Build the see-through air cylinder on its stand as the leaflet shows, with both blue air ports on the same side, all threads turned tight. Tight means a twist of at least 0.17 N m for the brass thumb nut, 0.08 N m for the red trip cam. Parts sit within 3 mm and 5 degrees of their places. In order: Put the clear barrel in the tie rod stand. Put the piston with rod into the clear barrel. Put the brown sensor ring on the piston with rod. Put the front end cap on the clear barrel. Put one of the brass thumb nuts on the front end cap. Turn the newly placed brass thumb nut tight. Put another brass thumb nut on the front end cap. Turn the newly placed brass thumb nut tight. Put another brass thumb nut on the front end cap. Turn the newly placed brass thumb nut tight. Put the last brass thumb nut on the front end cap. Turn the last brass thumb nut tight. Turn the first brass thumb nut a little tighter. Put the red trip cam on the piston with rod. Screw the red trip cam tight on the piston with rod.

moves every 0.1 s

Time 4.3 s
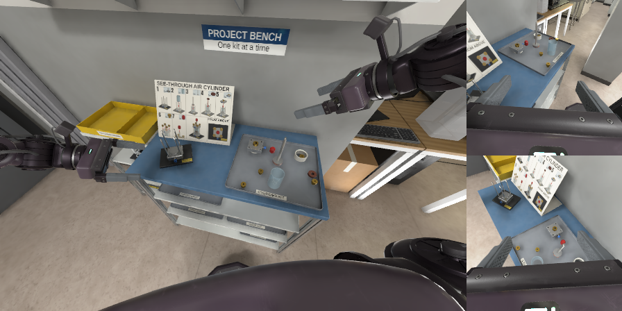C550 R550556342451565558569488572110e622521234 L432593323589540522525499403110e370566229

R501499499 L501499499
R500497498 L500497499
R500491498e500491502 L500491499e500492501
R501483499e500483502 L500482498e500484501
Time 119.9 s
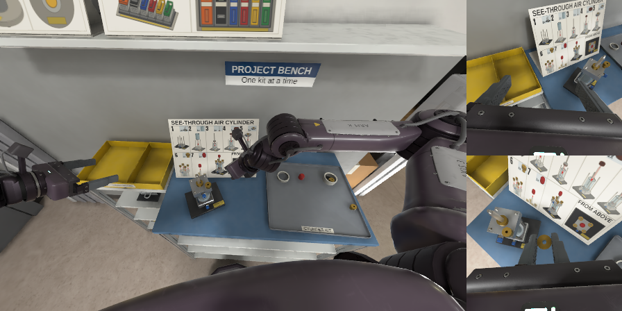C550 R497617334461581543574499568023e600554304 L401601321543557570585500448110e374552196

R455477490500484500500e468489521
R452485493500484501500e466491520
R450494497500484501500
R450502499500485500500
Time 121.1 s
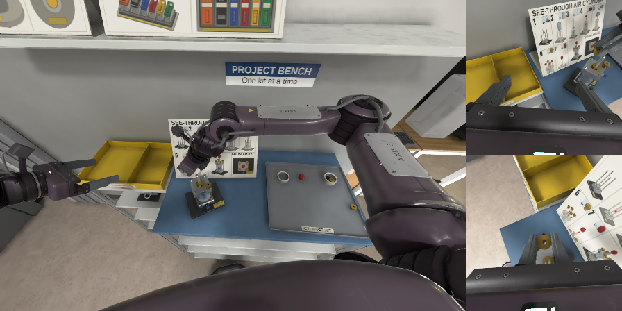C550 R457617334446581523539500592023e568553318 L401601321543557570585500448110e375552196

hold
hold
R502499499
R503498499
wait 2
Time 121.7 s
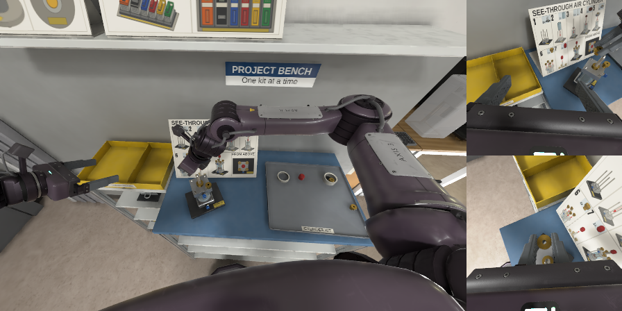C550 R457616334446581523539500592023e569553317 L401601321543557570585500448110e375552196

hold
R501505499
R501512499
R501519499
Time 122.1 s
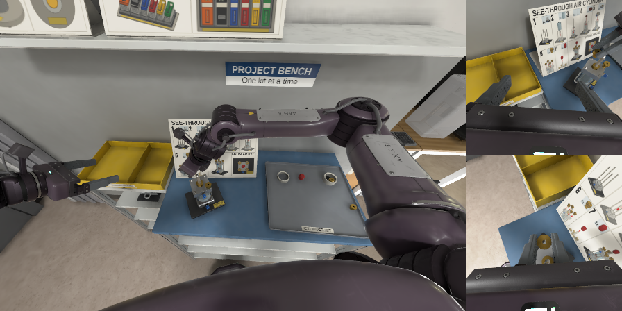C550 R457620334446581523539500592023e569555317 L401601321543557570585500448110e375552196

R502524499
R502525499
R502524499
R501517499
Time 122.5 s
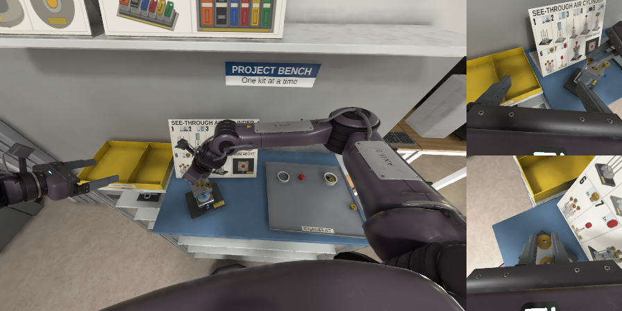C550 R457631334446581522539500592023e568560317 L401601321543557570585500448110e375552196

R501510498
R501506499
R501505499
R501505499
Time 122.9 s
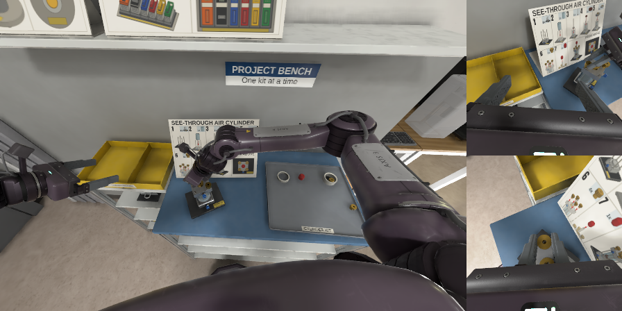C550 R457634334446581523539500592023e568562317 L401601321543557570585500448110e375552196

R502504499
R501502499
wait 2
R501499499
hold
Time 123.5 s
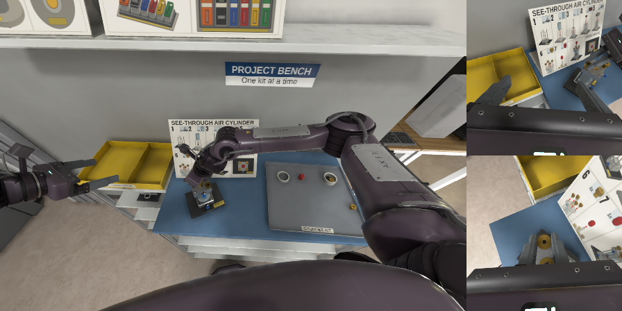C550 R457635334446581523539500592023e568563317 L401601321543557570585500448110e374552196

hold
hold
R501499499500500500510
R501499499500500500507
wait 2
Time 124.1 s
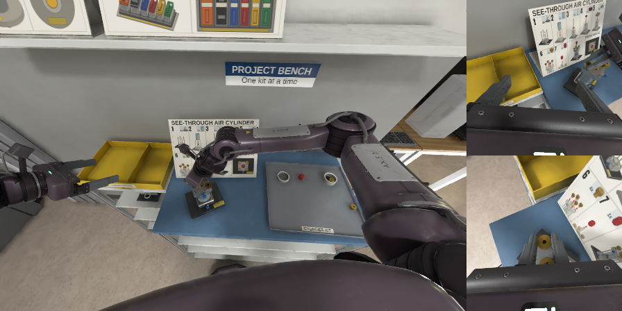C550 R457635334446581523539500592026e568563317 L401601321543557570585500448110e374552196

hold
hold
R502500500500500499500
R502501500499500497500
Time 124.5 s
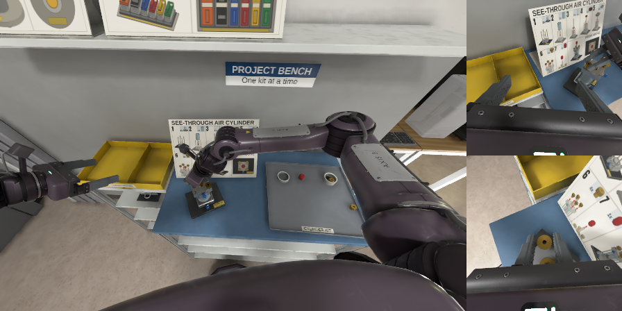C550 R457635334447582523539500592030e568563317 L401601321543557570585500448110e375552196

R502501499497500493500
R501500498496500489500
R502500498494500485500
R502499499493500483500
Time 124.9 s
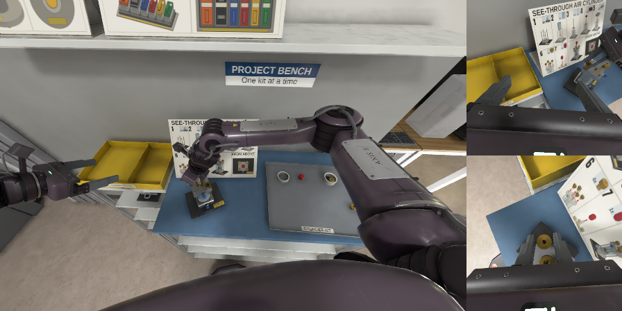C550 R457636334460590517539500592030e558559318 L401601321543557570585500448110e374552196

R503499499493500483500
R503499498493500483500
R504499498494500483500e454482493
R503498498494500484500e455479490
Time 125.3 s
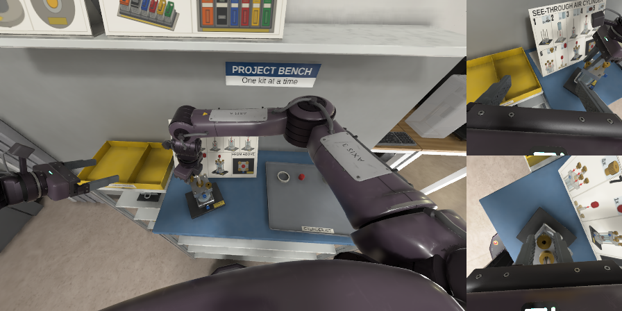C550 R458636333485599506539500592030e540553317 L401601321543557570585500448110e375552195

R503498499495500487500e459481487
R502498499497500491500
R502498499498500495500
hold
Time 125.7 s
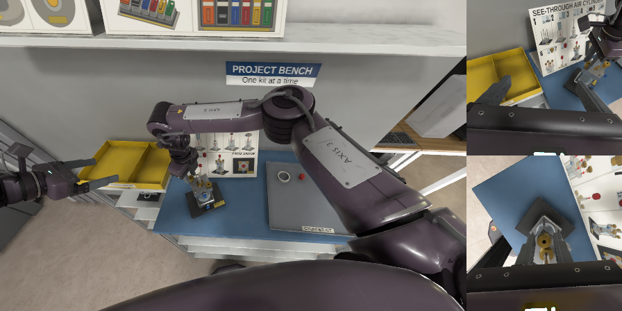C550 R459635333500600500539500592030e528547313 L402601321543557570585500448110e375552196

hold
hold
hold
hold
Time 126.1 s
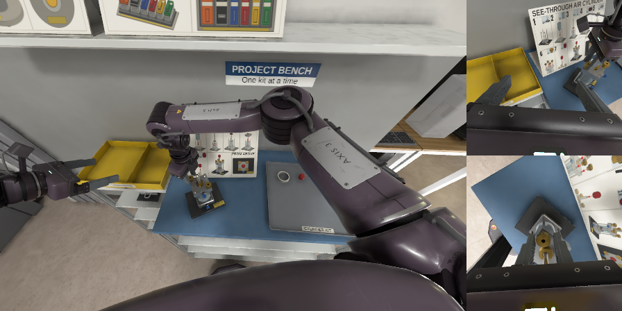C550 R459635333500600500539500592030e527547313 L402601321543557570585500448110e375552196

hold
hold
hold
R502499498e496495498
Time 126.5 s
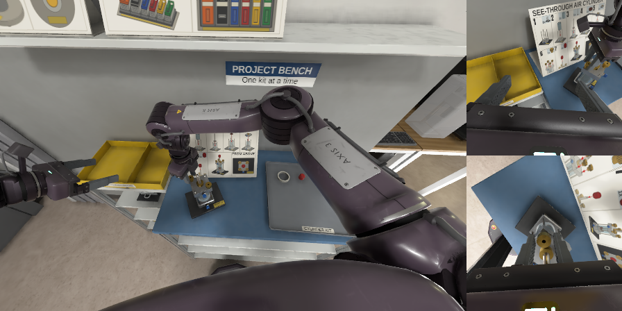C550 R459635333500600500539500592030e527547313 L402601321543557570585500448110e375552196

R501499498501497500500e494493497
R501498498501480500500e495491497
R501499499500463500500
R502499499500455500500
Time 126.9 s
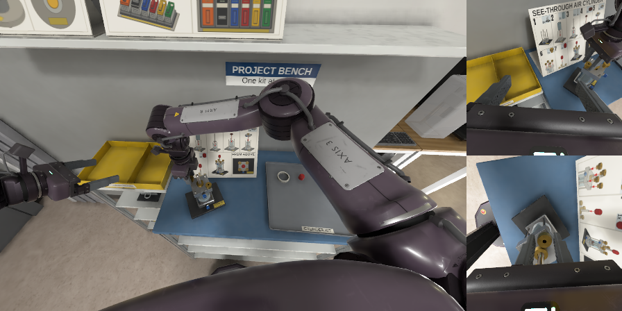C550 R458635333500600500502500600030e527543312 L402601321543557570585500448110e375552196

R502499499500453500500
R502499499500453499500
R502499499500453500470
R502499499500453500500
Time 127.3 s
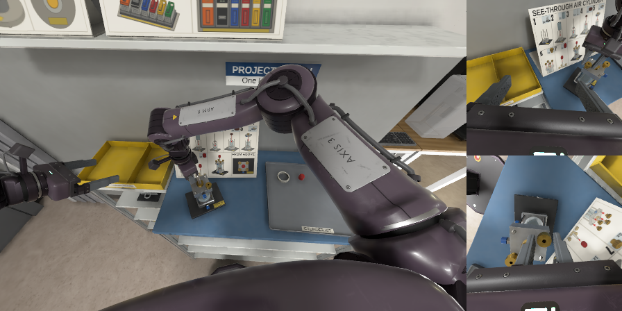C550 R459635333500600501435500576030e525537311 L402601321543557570585500448110e375552196

R502499499500457500500
R501499499499473500500
hold
R501499499500498500500
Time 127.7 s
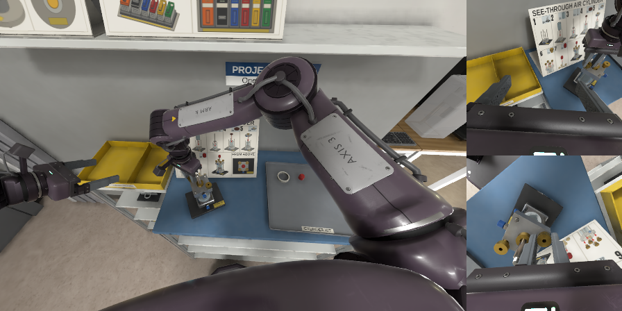C550 R459635333500600500414500551023e524534309 L402601321543557570585500448110e375552196

hold
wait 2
R501499499501523500500
R501499499501546500500
R501499499500554501500
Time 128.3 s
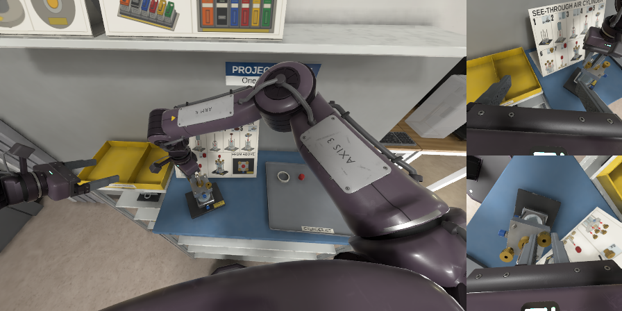C550 R459635333501600500436500577023e524537310 L402601321543557570585500448110e375552196

R501499499500555501500
R501499499501555501500
R501499499501555501500e501510502
R501500499500555501500e497502499
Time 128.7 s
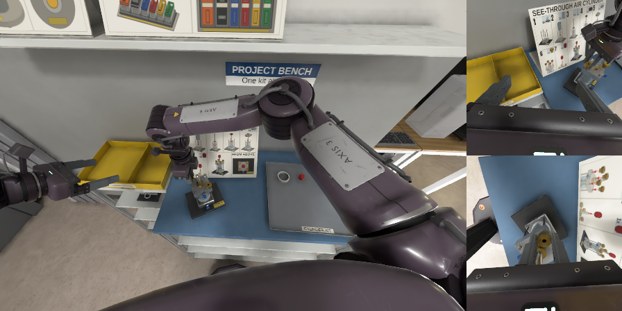C550 R459635333500600500514500599023e526543312 L402601321543557570585500448110e375552195

R501500499500555500500
R501500499501554500500e497502499
R501500499501554500500e496498498
R501500499501555500500e496499498
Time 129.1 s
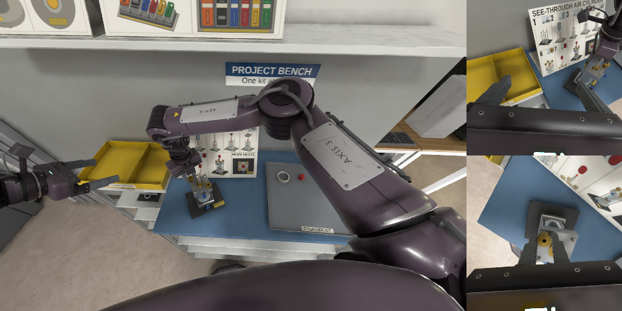C550 R458635333500600500583500556023e526543312 L401601321543557570585500448110e375552196

R501500499501555500500e498501499
R501500499500554500500e498501499
R501500499500555501500e497501499
R501500498501555500500e498501499
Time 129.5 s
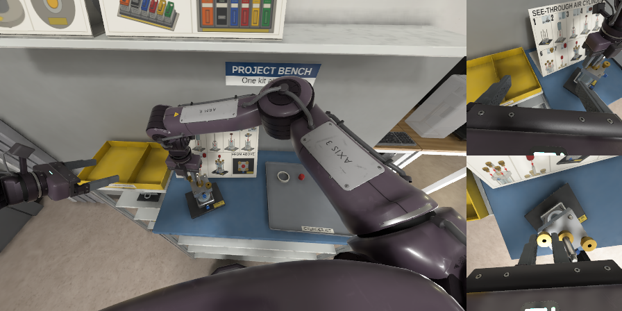C550 R459635333500600500597500476023e526542312 L401601321543557570585500448110e375552196

R501500499500555500500e497503499
R501500499500555501500e499503500
R501500499500555501500e497501499
R501500499500554500500e496499498
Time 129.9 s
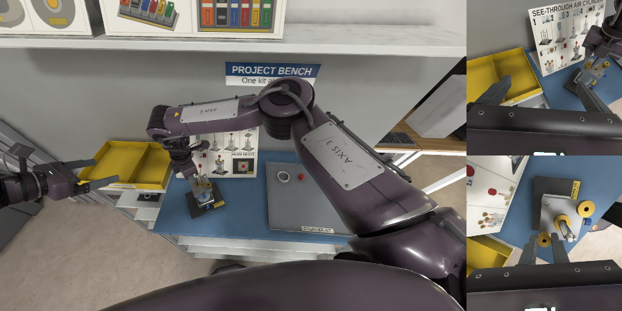C550 R459635333500600500547500412023e526542312 L401601321543557570585500448110e375552196

R501500499501554500500e497503499
R501500499501555500500e499504500
R501500499500555501500e497501499
R501500499500555501500e497502499
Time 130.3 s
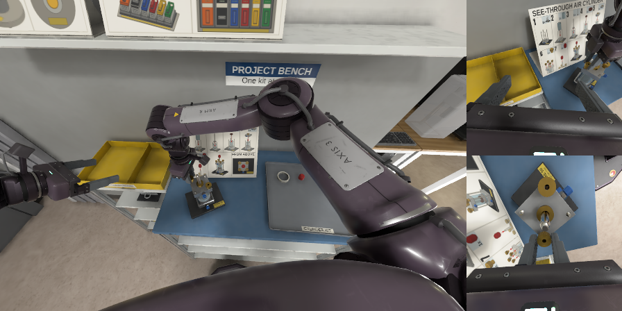C550 R459635333501600500466500406023e526543312 L401601321543557570585500448110e375552196

R501500499501555501500e499503500
R501500499500555501500
R501500499500551500510
R501500499500531500507
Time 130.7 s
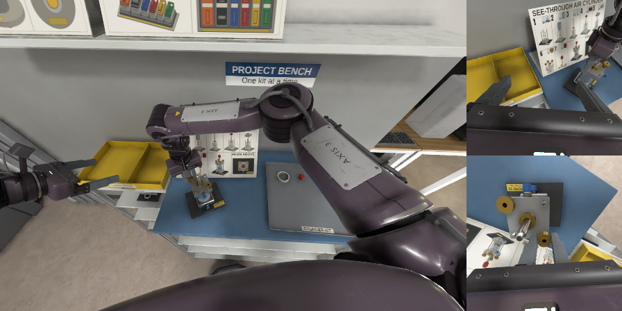C550 R459635333501600500408501460023e526546313 L401601321543557570585500448110e375552196

R501500499500511501500
hold
R502499499500496500500
R502499499500476500500e495491497
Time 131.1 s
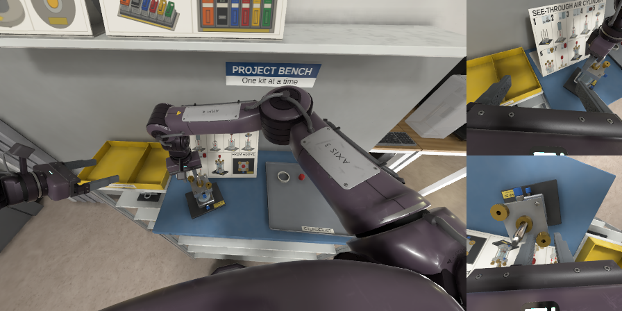C550 R459636333500600500405500467030e527547313 L402601321543557570585500448110e375552196

R502499499500456500500
R502498499500447500500
R501499499500445500500
R501499499500445500500e493486494
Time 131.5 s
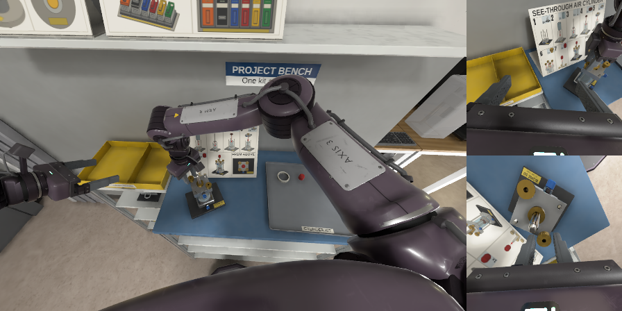C550 R459636333500600500453500412030e526541312 L402601321543557570585500448110e375552196

R501499499500446500500
R502499499500446500500
R502499499500445500500
R502499499500445500500
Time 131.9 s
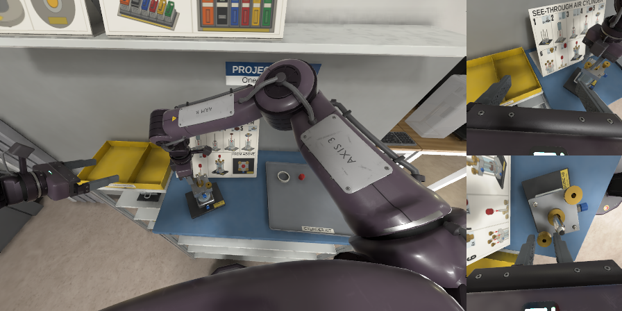C550 R459635333500600500534500406030e524534309 L402601321543557570585500448110e375552196

R502499499500446500500e496497497
R501499499500446500500e498503500
R501500499500446500500e498503500
R501499500500445500500e498504500
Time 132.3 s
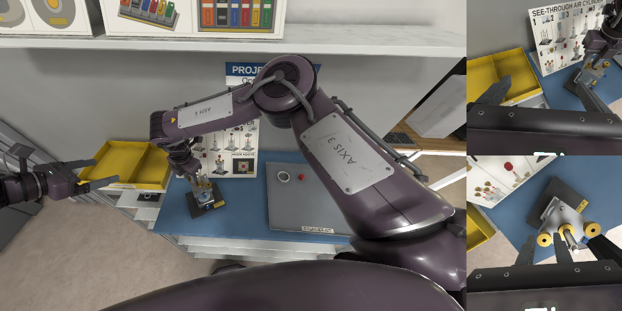C550 R458636333500600500592500461030e523534309 L402601321543557570585500448110e375552196

R502499499500445500500
R502499499500446500500e497499498
R501499499500445500500e498504500
R502500499500445500500e498504500
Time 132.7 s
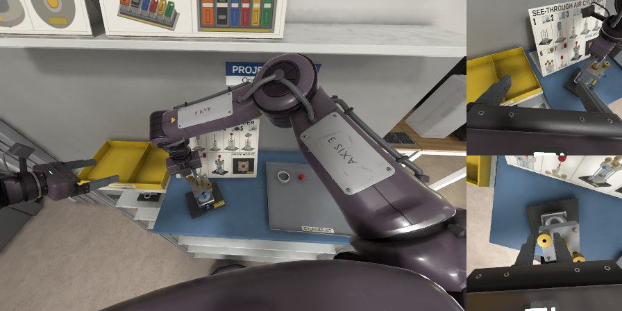C550 R459635333501600500590499543030e523533309 L402601321543557570585500448110e375552196

R501499499500445500500e498501499
R501499499500446500500e498503500
R501499499500446500500e497502499
R502499499500445500500e497501499
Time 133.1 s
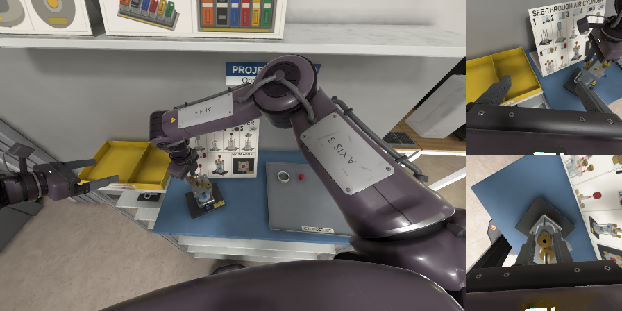C550 R458635333500600500529499596030e523533309 L402601321543557570585500448110e375552196

R502499499500445500500e497501499
R502500499499445500500e497502499
R502500499499445500470e495501498
R501499499500446500500e496502499
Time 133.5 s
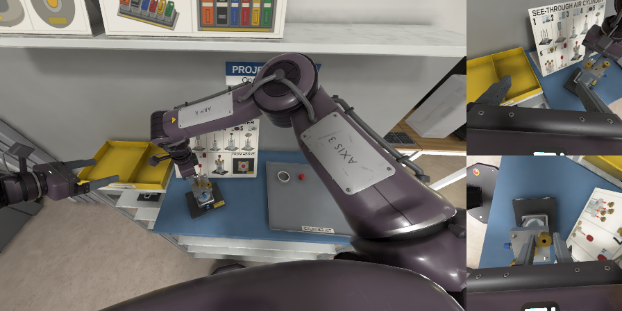C550 R459635333500600500448500585030e523533309 L402601321543557570585500448110e375552196

R501499498500450500500
R502499499500469500500
R502499499500489500500
hold
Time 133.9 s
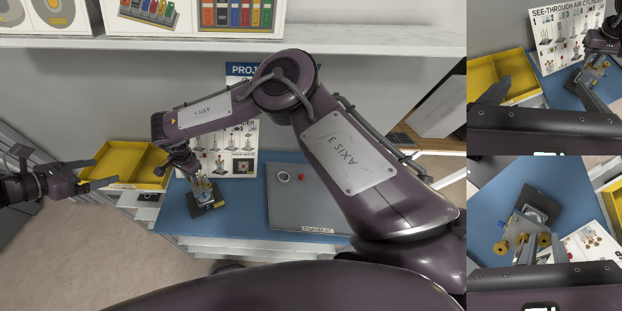C550 R459636333500600500414500551023e523531308 L402601321543557570585500448110e375552196

hold
hold
hold
R501499499500523500500
R501499499501546500500
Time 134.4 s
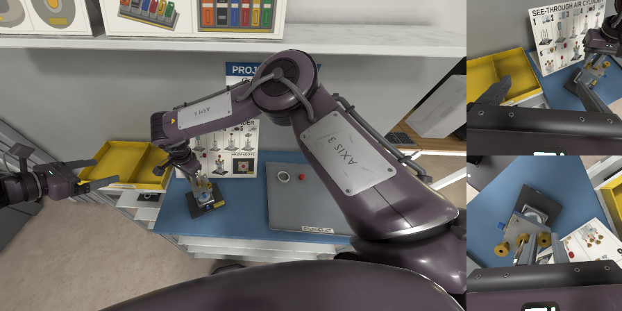C550 R459636333500600500422500562023e523533308 L402601321543557570585500448110e375552196

R501499499501554501500
R501499499500555501500
R501499499500555501500
R501499499500554501500
